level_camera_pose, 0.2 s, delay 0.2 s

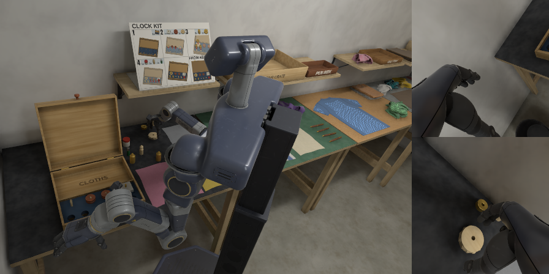R -141 953 1290, 0 100 -1, -61 0 79, 73, tips 15 2 124, 23 90 125, 6 91 125, -10 40 66, -22 39 60. L -241 801 482, 0 100 1, 100 0 6, 96, tips 15 12 123, 21 -106 124, 4 -106 125, -13 -107 122, -28 -104 102. Base. Camera 996, 9 59 80, 99 -15 0
R465738572500600499439500579073t500500500i500500500m500500500r500500500l500500500 L440700370500600501600500506096t500500500i500500500m500500500r500500500l500500500 B500500500

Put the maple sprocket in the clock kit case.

R463739574500600500439500580073
